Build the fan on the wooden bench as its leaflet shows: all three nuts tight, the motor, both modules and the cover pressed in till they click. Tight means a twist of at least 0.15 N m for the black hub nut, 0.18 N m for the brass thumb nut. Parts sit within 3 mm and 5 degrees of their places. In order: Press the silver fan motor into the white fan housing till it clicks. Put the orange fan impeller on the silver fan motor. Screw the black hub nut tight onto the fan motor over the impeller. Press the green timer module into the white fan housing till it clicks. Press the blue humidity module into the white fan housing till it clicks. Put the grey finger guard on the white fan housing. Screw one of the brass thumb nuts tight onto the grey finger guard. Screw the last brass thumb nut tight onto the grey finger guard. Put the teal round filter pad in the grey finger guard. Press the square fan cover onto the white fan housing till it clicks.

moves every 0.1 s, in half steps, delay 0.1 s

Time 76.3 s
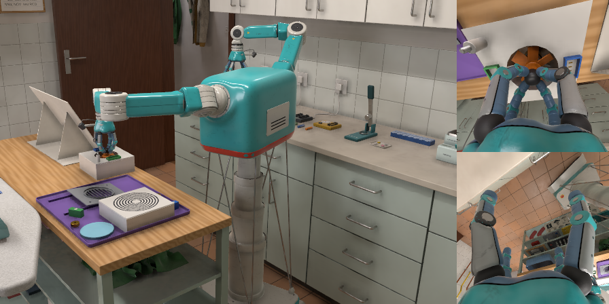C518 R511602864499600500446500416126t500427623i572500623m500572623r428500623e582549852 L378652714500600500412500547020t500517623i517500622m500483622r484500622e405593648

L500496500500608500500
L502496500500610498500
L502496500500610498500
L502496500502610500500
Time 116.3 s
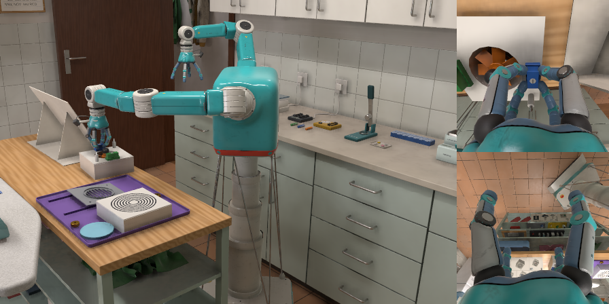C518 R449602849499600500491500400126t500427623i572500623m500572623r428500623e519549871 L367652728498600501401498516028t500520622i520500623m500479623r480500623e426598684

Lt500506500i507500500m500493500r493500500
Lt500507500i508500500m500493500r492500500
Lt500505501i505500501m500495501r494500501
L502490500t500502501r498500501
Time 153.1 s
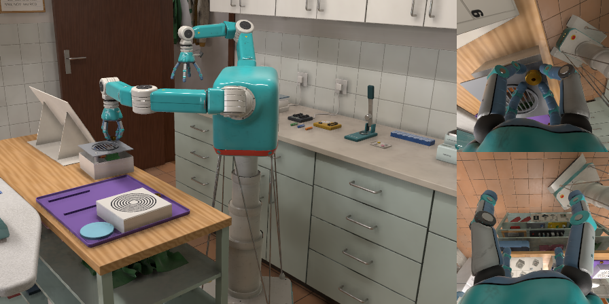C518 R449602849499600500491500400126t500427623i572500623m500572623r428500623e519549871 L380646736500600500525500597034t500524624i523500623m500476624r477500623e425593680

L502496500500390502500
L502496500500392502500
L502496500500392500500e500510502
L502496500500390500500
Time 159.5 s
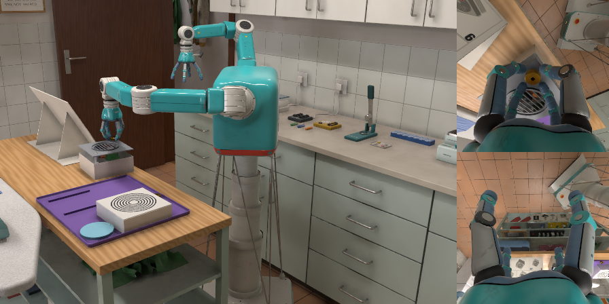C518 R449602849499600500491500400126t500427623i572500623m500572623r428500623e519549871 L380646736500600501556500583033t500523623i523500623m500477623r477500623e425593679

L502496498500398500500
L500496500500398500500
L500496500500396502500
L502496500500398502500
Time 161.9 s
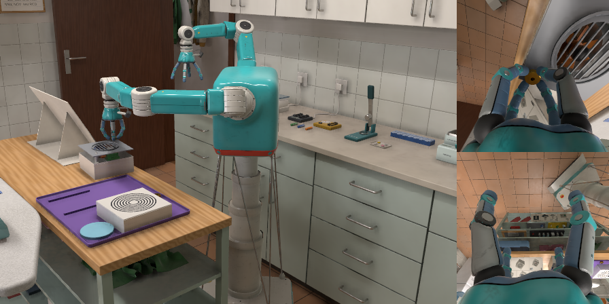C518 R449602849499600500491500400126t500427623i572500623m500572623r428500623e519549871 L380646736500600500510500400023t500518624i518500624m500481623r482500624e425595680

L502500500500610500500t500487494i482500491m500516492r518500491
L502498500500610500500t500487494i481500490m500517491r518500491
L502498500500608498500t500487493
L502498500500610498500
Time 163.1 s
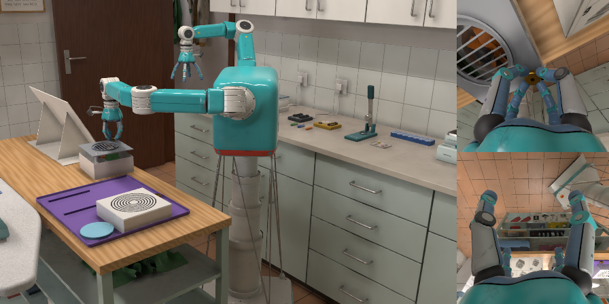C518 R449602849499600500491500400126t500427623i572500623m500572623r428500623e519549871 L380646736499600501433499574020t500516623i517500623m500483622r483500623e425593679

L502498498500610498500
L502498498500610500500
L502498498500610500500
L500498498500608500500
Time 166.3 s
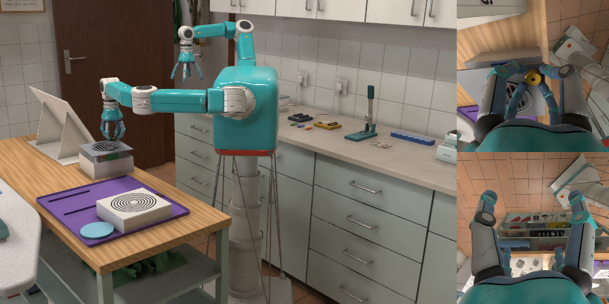C518 R449602849499600500491500400126t500427623i572500623m500572623r428500623e519549871 L380646736500600500506500600033t500523623i523500623m500477623r477500623e425594680

L502496500500392502500
L502498500500392502500
L502498500500390500500
L502496500500390500500
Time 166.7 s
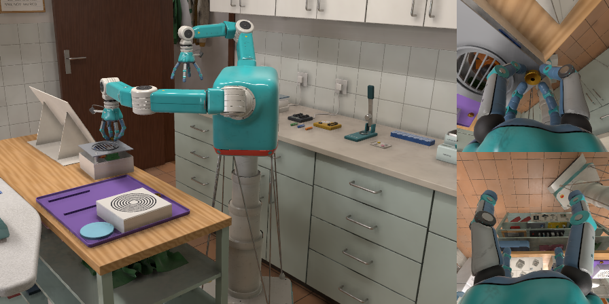C518 R449602849499600500491500400126t500427623i572500623m500572623r428500623e519549871 L381646736500600500430499572033t500523623i523500623m500477623r477500623e425594680

L502496500500392502500
L502496500500392502500
L502496498500392500500
L500496498500392500500
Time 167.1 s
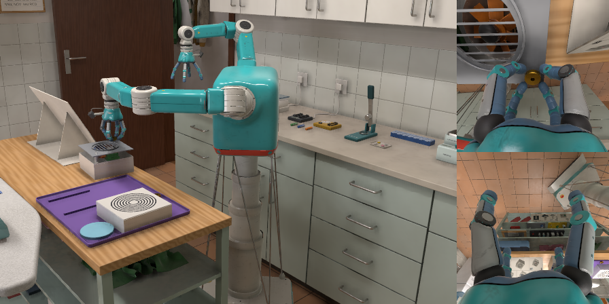C518 R449602849499600500491500400126t500427623i572500623m500572623r428500623e519549871 L381646736500600500400500497033t500523623i523500623m500477623r477500623e425594679

L502496500500392500500
L502496502500392502500
L502496500500392502500e498508502
L502496500500392500500
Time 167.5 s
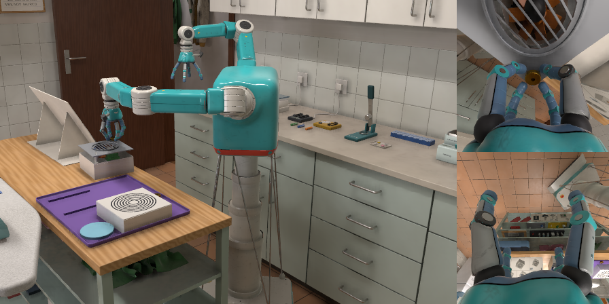C518 R449602849499600500491500400126t500427623i572500623m500572623r428500623e519549871 L380646736499600500434500425033t500523623i523500623m500477623r477500623e425595679

L502496500500398500500
L500496500500438502500
L502496500500478500500
L502496500
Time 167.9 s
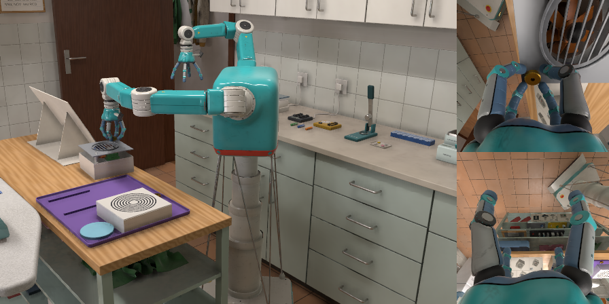C518 R449602849499600500491500400126t500427623i572500623m500572623r428500623e519549871 L380646736500600500487500401033t500523623i523500623m500477623r477500623e425595680

hold
Lt500495500i496500500m500503500r504500500
Lt500494500i495500500m500504500r505500500
Lt500494500i495500500
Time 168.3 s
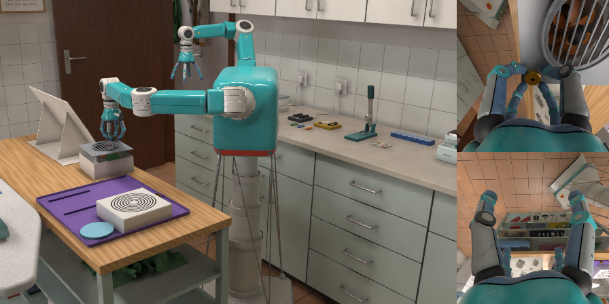C518 R449602849499600500491500400126t500427623i572500623m500572623r428500623e519549871 L380646736500600500488500401029t500521623i522500623m500478623r478500623e425595680

Lt500494500i494500500m500504500r505500500
L502496500t500499500i494500500m500504501r505500500
Lt500500499i499500499m500504500r503500500
Lt500492496i491500495m500508496r509500496
Lt500481490i477500486m500521487r522500486
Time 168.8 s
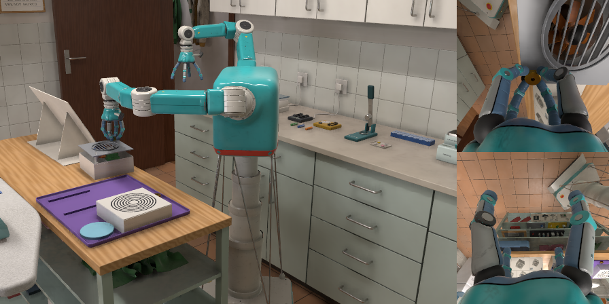C518 R449602849499600500491500400126t500427623i572500623m500572623r428500623e519549871 L381646736500600500488500401023t500518624i518500624m500482624r482500624e425595680

Lt500474484i466500476m500531477r533500476
Lt500473482i465500473m500533475r534500474
Li466500474
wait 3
L502494500500508502500
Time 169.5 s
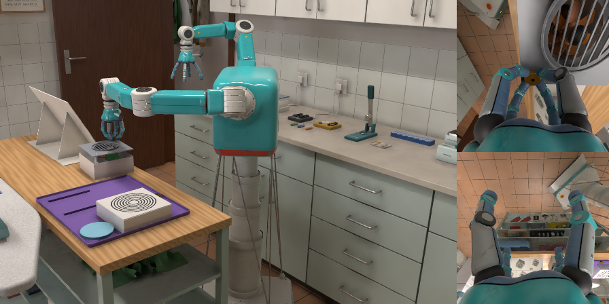C518 R449602849499600500491500400126t500427623i572500623m500572623r428500623e519549871 L381646736500600500488500401019t500515623i516500623m500483622r484500622e425595680

L502496500500548500500
L502496500500588500500
L502496500500604500500
L502496500500608500500
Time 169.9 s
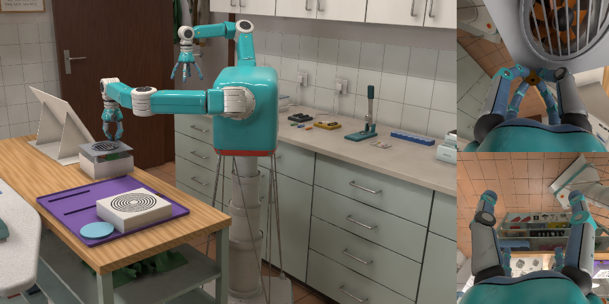C518 R449602849499600500491500400126t500427623i572500623m500572623r428500623e519549871 L381646736499600500438500422019t500515623i516500622m500483622r484500622e425595679

L502498500500610498500
L502498500500610498500
L502496500500610500500
L502496500500608500500
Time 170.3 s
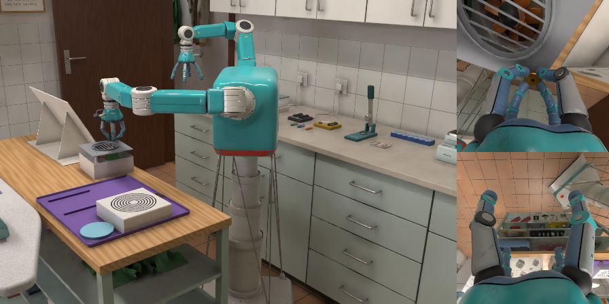C518 R449602849499600500491500400126t500427623i572500623m500572623r428500623e519549871 L380647736500600500400500494018t500515623i516500622m500483622r484500622e425594679

L502498498500608498500
L502498498500610498500
L502498498500610500500
L502498498500610500500
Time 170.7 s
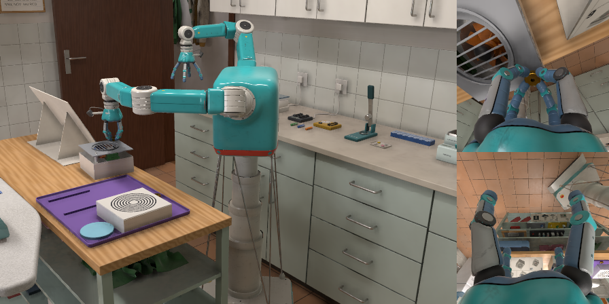C518 R449602849499600500491500400126t500427623i572500623m500572623r428500623e519549871 L381647736500600500428499570018t500515623i516500622m500483622r484500622e425594679

L502500498500610500500
L502500498500608500500
L500500498500608498500
L500500498498610498500
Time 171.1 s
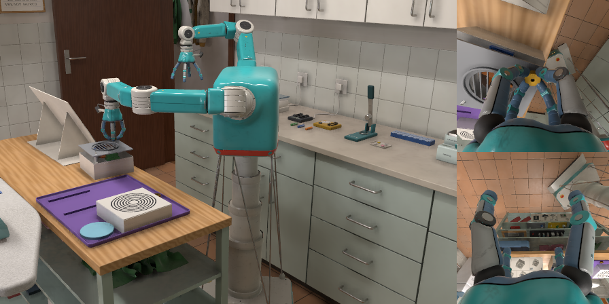C518 R449602849499600500491500400126t500427623i572500623m500572623r428500623e519549871 L381647736500600501503499600018t500515623i516500622m500483622r484500622e425593679

L500500498500610500500
L500500498500610500500
L500502498500610500500
L500502498498602500500
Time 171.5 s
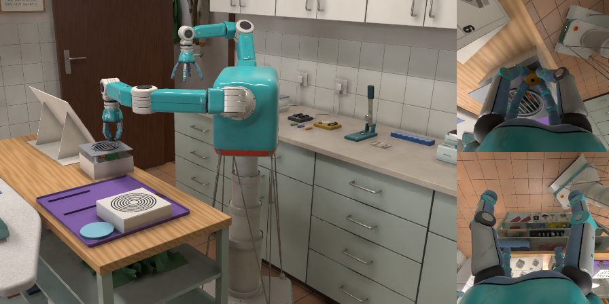C518 R449602849499600500491500400126t500427623i572500623m500572623r428500623e519549871 L381647736500600501569500572018t500515623i516500622m500483622r484500622e425593679

L500500498498564500500
hold
L500500498500504500500
L500500500500502500500
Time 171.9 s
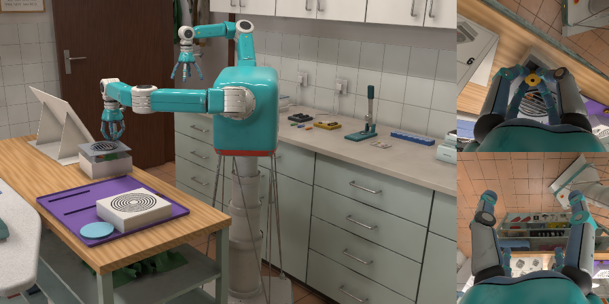C518 R449602849499600500491500400126t500427623i572500623m500572623r428500623e519549871 L381647736500600501591500541019t500515623i516500622m500483622r484500622e425593679

hold
hold
L502502500500522500500
L502504500500542500500t500475483i467501475m500533475r534501474
L500504500500532500500
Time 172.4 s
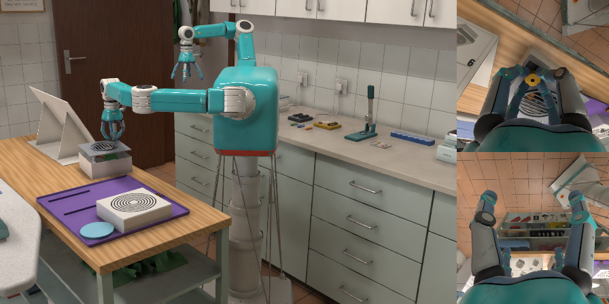C518 R449602849499600500491500400126t500427623i572500623m500572623r428500623e519549871 L381647736500600501594500535019t500515623i516500622m500483622r484500622e425593679

hold
L502504500
hold
L502504500498506500500
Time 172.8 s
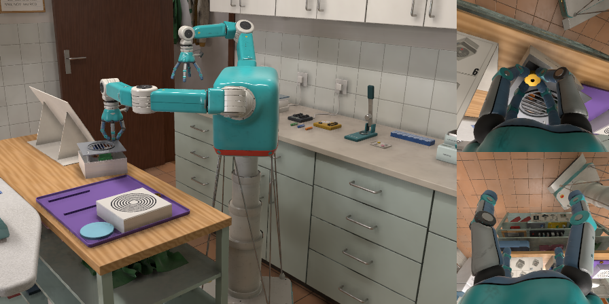C518 R449602849499600500491500400126t500427623i572500623m500572623r428500623e519549871 L381647736500600501597500522018t500515623i516500622m500483622r484500622e425593679

L502504498498524500500
L502504498500540500500
L502506498500530500500
hold
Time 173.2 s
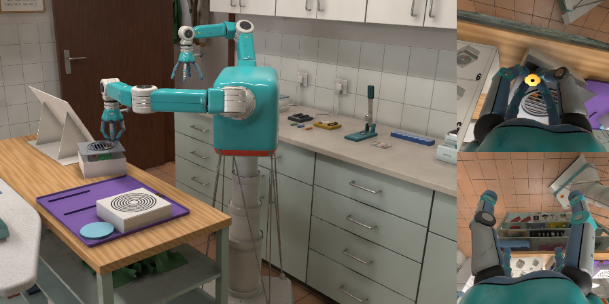C518 R449602849499600500491500400126t500427623i572500623m500572623r428500623e519549871 L381647736499600501600501505019t500515623i516500622m500483622r484500622e425593679

hold
L502502500t500481489i473501483m500527482r527501482
L502498500t500493497i490500496m500510496r510500496
Lt500501500i501500500m500499500r499500500
Lt500502500i502500500m500498500r498500500
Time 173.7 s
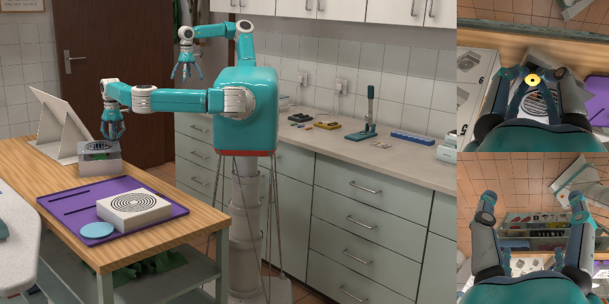C518 R449602849499600500491500400126t500427623i572500623m500572623r428500623e519549871 L381647736499600501600501503021t500517623i517500623m500482623r483500623e425593679

Lt500503500i503500500m500497500r497500500
Lt500504500i503500500m500497500r497500500
Lt500505500i504500500m500496500r496500500
Li504500500m500497500
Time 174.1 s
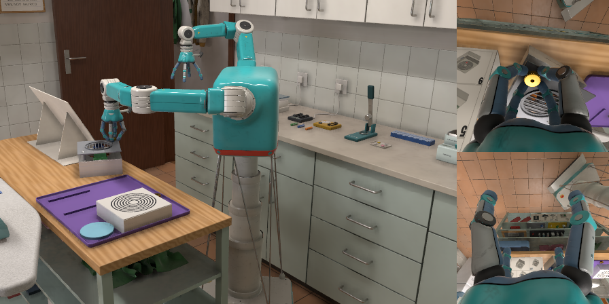C518 R449602849499600500491500400126t500427623i572500623m500572623r428500623e519549871 L381647736500600500600500502029t500521623i521500623m500478623r479500623e425593679

L502492500t500504500i504500500m500497500r496500500
L502478500t500505500i506500500m500495500r494500500
L504466498500498500500
L515466481500488500500t500503500e496492474
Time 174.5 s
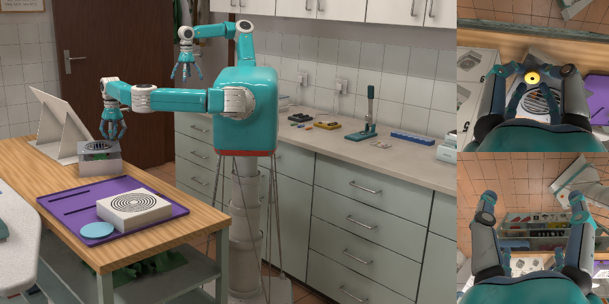C518 R449602849499600500491500400126t500427623i572500623m500572623r428500623e519549871 L381644736499600500600500503039t500527623i526500623m500474623r474500623e425591678

L525472462500474500500
L537482439500458500500
L548492424500448500500
L556496416502440500500
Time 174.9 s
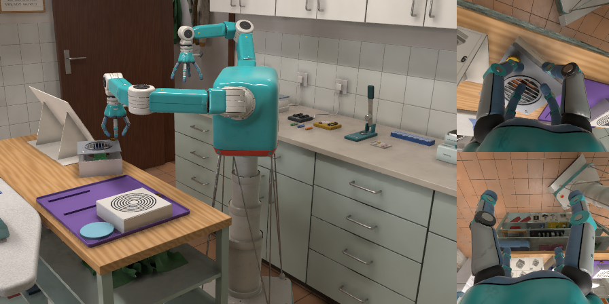C518 R449602849500600500491500400126t500427623i572500623m500572623r428500623e519549871 L389640723499600500595501531042t500528623i528500623m500472623r472500623e425591661

L557496411502436500500
L557496411500436498500
L558498413500438498500
L558504413500438500500
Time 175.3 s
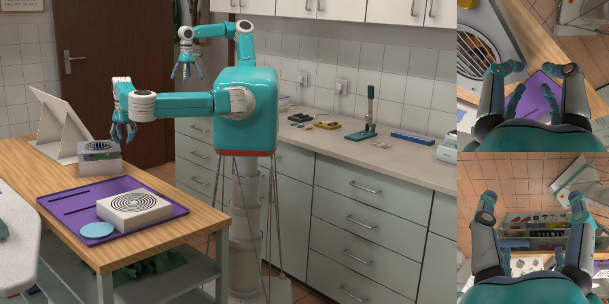C518 R449602849500600500491499400126t500427623i572500623m500572623r428500623e519549871 L401640704499600501570500572042t500528623i528500623m500472623r472500623e431590638

L557510411500436500500
L557518411500436498500
L556522416500436498500
L556524416500436500500
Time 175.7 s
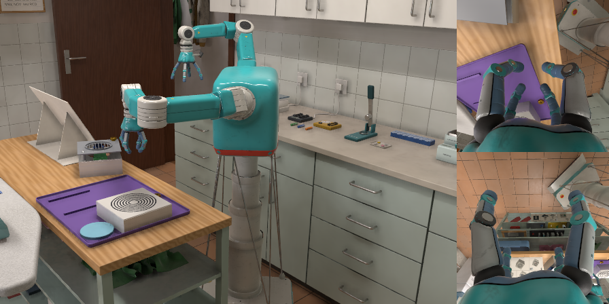C518 R449602849500600500491500400126t500427623i572500623m500572623r428500623e519549871 L414645684499600500528500596042t500528623i528500623m500472623r472500623e444590619

L556524416500436500500
L556524414500438500500
L556524414500438500500
L556526416500436498500
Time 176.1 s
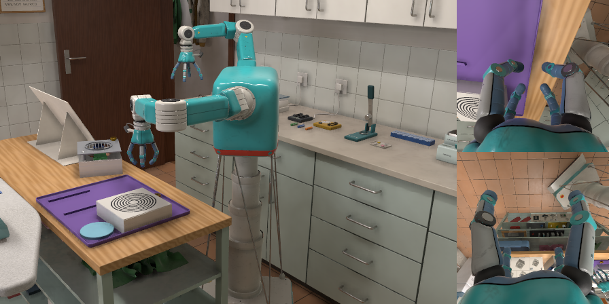C518 R449602849500600500491500400126t500427623i572500623m500572623r428500623e519549871 L426651665499600500479499598042t500528623i528500623m500472623r472500623e462588603

L554526418500438498500
L550522422500444500500
L543518433500452500500
L531512454500466500500
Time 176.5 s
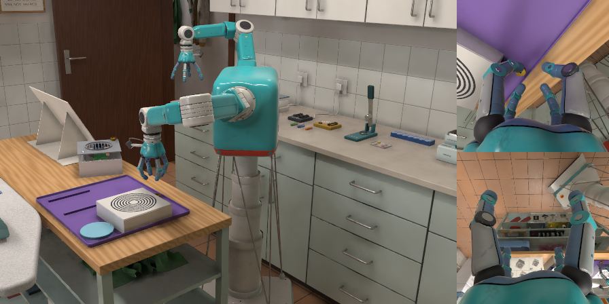C518 R449602849499600500491500400126t500427623i572500623m500572623r428500623e519549871 L437656649499600500440499580042t500528623i528500623m500472623r472500623e480580596

L520506472500480500500
L509502485500490500500
L503500492500494500500
hold
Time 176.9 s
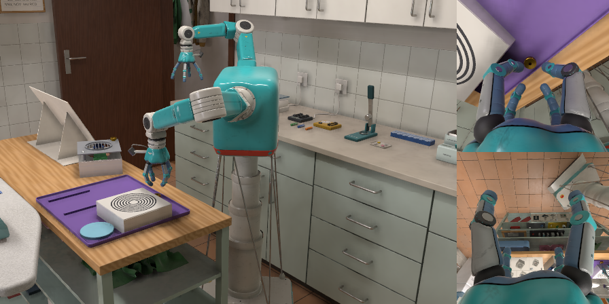C518 R449602849499600500491500400126t500427623i572500623m500572623r428500623e519549871 L440658644499600500432499573042t500528623i528500623m500472623r472500623e485578595

L502496500
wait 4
L500498500
hold
L500498500
hold
hold
hold
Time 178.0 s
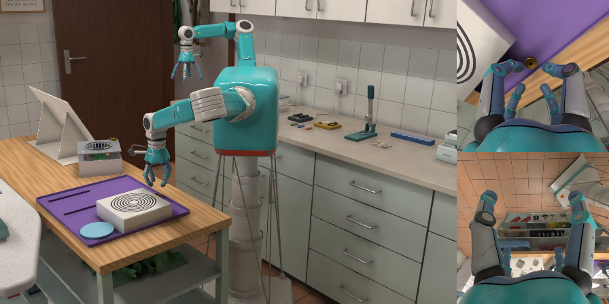C518 R449602849499600500491500400126t500427623i572500623m500572623r428500623e519549871 L440658644499600500432499573042t500528623i528500623m500472623r472500623e485578595

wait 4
L500498500500490500500t500497500i497500500m500502500r503500500
L500500500500478500500t500497499i497500499m500503499r503500499
L500500498500468500500t500493498i491500497m500509497r509500497
L500502498500462500500t500499500i499500500m500501500r501500500
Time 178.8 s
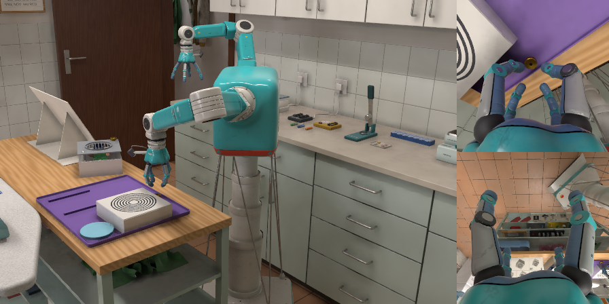C518 R449602849499600500491500400126t500427623i572500623m500572623r428500623e519549871 L439658644499600500424499565037t500525623i525500622m500475622r475500622e485578595

L498504498500450500500t500496499i494500499m500505499r506500499
L498504498500440500500t500501501i502500502m500498502r498500502
L500504498500436500500t500498499i497500499m500503499r503500499
L500506498500436500500t500502501i502500501m500498501r497500501
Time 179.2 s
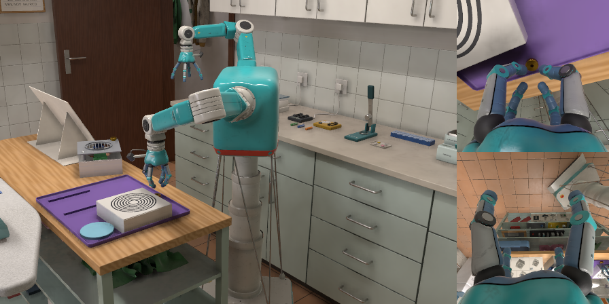C518 R449602849499600500491500400126t500427623i572500623m500572623r428500623e519549871 L439660644500600500404500530031t500522622i522500622m500478622r478500622e484579595

L500506498500436500500i502500501r498500501
L500508500500440500500
L500524500500462500500m500499501e492508499
L500536500e488514499
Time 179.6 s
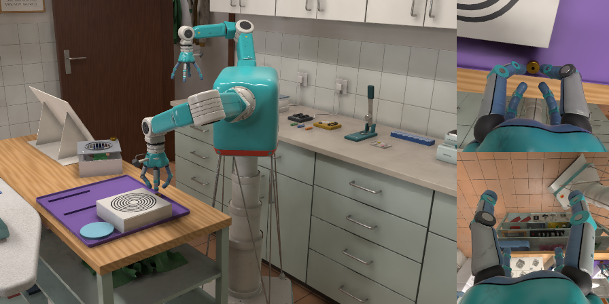C518 R449602849499600500491500400126t500427623i572500623m500572623r428500623e519549871 L439663644500600500401500485034t500524623i523500623m500477623r477500623e483581595

L500526500e488510501
L500512500i499500500e496508498
L498500498t500496499i494500498m500506498r506500498e498504500
L496498496t500498500i499500500m500502500r501500500
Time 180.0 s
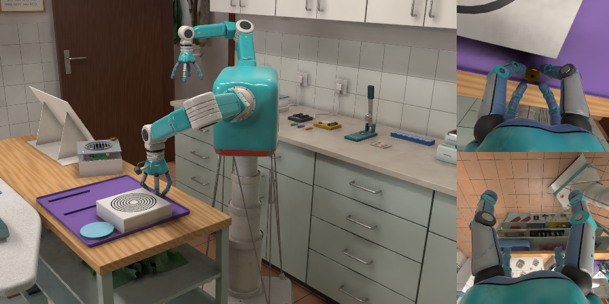C518 R449602849499600500491500400126t500427623i572500623m500572623r428500623e519549871 L438668644500600500402500482034t500524623i523500623m500476623r477500623e481583595

L490496495t500497499i495500498m500505498r505500498
L488496495t500501501i502500501m500499501r499500501
L485496493
L488498495m500498501
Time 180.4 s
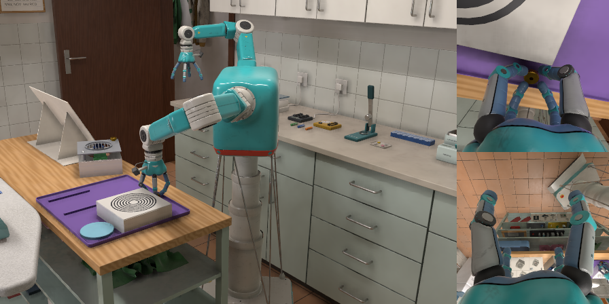C518 R449602849499600500491500400126t500427623i572500623m500572623r428500623e519549871 L436668643500600500402500483029t500522623i520500622m500479623r479500622e480583595

L496504498
L502510500t500495500i496500500r504500500
Lt500494500i495500500r505500500
Lt500494500i495500500r505500500
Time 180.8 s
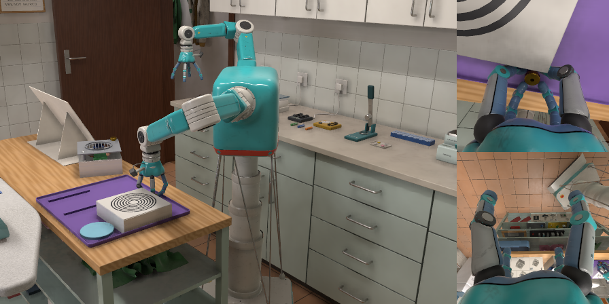C518 R449602849499600500491500400126t500427623i572500623m500572623r428500623e519549871 L435670642500600500402500483029t500520624i521500623m500478623r480500623e480584595

Lt500494500i495500500r499500500
L502498500t500494500i494500500
Li499500500
Lt500496497i493500496m500508497r509500497
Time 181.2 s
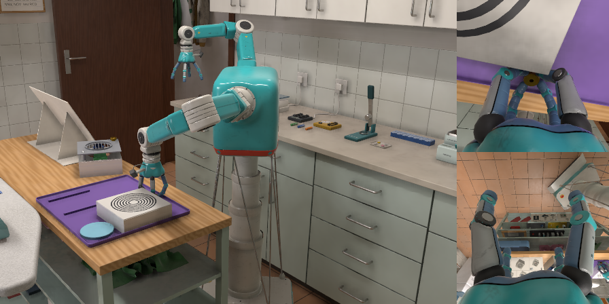C518 R449602849499600500491500400126t500427623i572500623m500572623r428500623e519549871 L435670642500600500402500483023t500514624i516500624m500477623r480500623e480584595

Lt500492494i487500492m500516493r516500493
hold
Lt500493496i488499494r513500494
Li489499495
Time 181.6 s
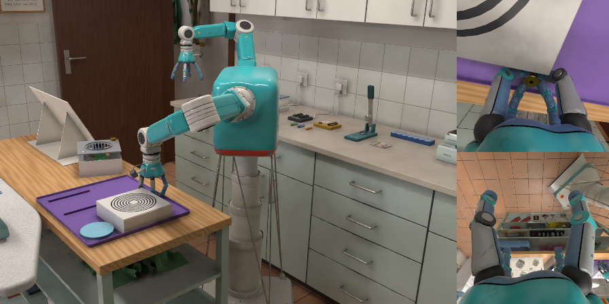C518 R449602849499600500491500400126t500427623i572500623m500572623r428500623e519549871 L435670642500600500402500483021t500512622i515500622m500478623r482500623e480584595

Li489499495
Lt500494497i489499495r513499494
L500494500
L500486500i489499495r513499494
L500478500i489499495r513499494
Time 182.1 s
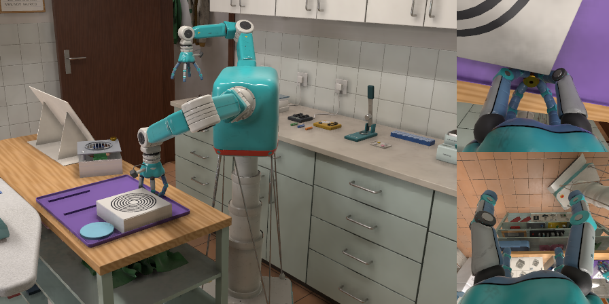C518 R449602849499600500491500400126t500427623i572500623m500572623r428500623e519549871 L435670642500600500402500483021t500512622i515500622m500478623r482500623e480584595

L502470500i489498495r513499494
L502464502i489498495r513499494
L498456502i489498495r513498494
L492448505500496500500i489498495r513498494
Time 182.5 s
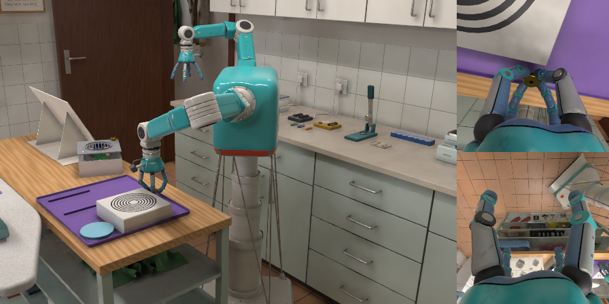C518 R449602849499600500491500400126t500427623i572500623m500572623r428500623e519549871 L435663642500600500402500483021t500512622i515500623m500478623r483500623e482581595

L473446518500480500500i489498495r513498494
L455452536500460500500i489498495r513498494
L434464549500444500500i489498495r513498494
L420474558500436500500i489497495r513498494
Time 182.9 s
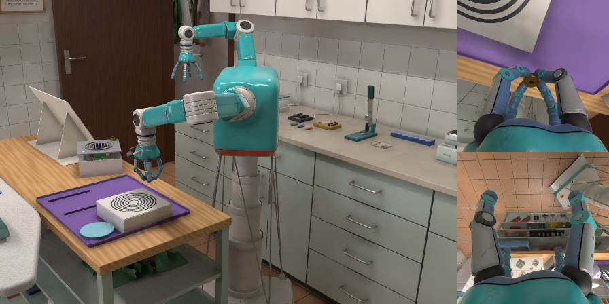C518 R449602849499600500491500400126t500427623i572500623m500572623r428500623e519549871 L427653648500600500407500462021t500512622i515500623m500478623r483500623e473583598

L419478562500434500500i488497494m500516493r514498493
L418476560500434500500i489497495r513498494e414520551
L418476560500434502500i489497495r513498494
L417478563500434502500t500494498i489497495r513498494
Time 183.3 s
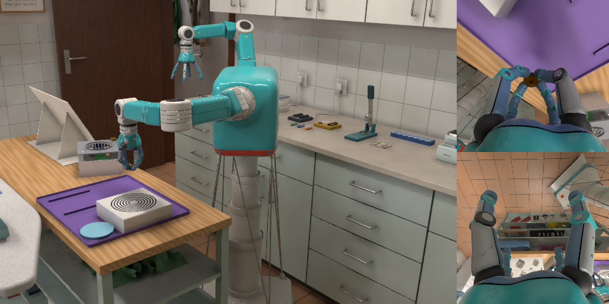C518 R449602849499600500491500400126t500427623i572500623m500572623r428500623e519549871 L409648661500600501437501422021t500512622i515500623m500478623r483500623e454589609

L419478562500432500500i489497495r513497494
L418478560500432500500t500494497i489497495r513497494
L418478560498434502500i489497495r513497494
L419476562498434502500i488497494m501516492r514497493
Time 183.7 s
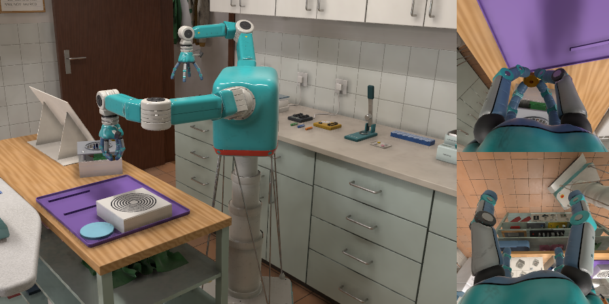C518 R449602849499600500491500400126t500427623i572500623m500572623r428500623e519549871 L390644675500600501484501401021t500513623i515500623m500478623r483500623e438591625

L420476562500434502500i488497494m501517492r514497493
L420478560500434502500i488497494m501516492r514497493
L420480558500434502500t500492496i486497493m501518492r516497492
L424480556500440502500t500491495i484497491m501519490r518497491
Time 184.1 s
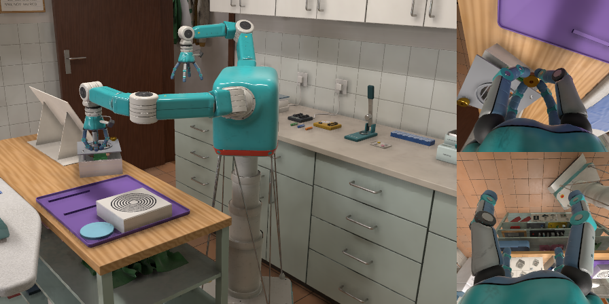C518 R449602849499600500491500400126t500427623i572500623m500572623r428500623e519549871 L372640688500600501534500406021t500513623i515500623m500479622r483500623e428590648

L443484542500460502500i484496491m501520490r518497490
L466490525500480502500i484496491m501519490r518497490
L483494511t500493497i487496494m501516493r516497493
L490494505t500495498i489496495m501514494r513497494
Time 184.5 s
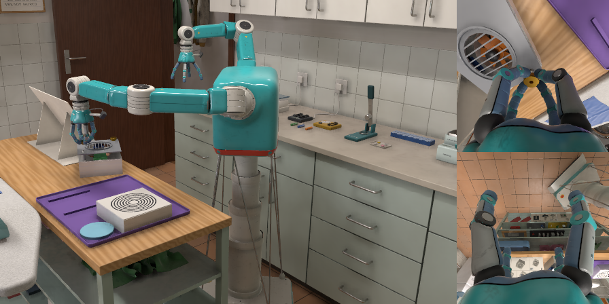C518 R449602849499600500491500400126t500427623i572500623m500572623r428500623e519549871 L361638697500600501557501418020t500512622i515500622m500479622r483500622e425589664

Li489496495m501514494r513497494
Li489496495m501516493r513497494
L502496500i489496495m501516493r513497494
Li489496495m501516493r513497494
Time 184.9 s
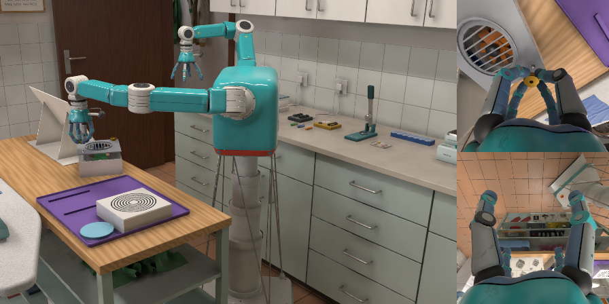C518 R449602849499600500491500400126t500427623i572500623m500572623r428500623e519549871 L360638697499600501557501418021t500513623i515500623m500479622r483500623e425589665

Li489496495m501516493r513497494
Li489496495m501516493r513497494
Li489496495m501516493r513497494
Li489496495m501516493r513497494
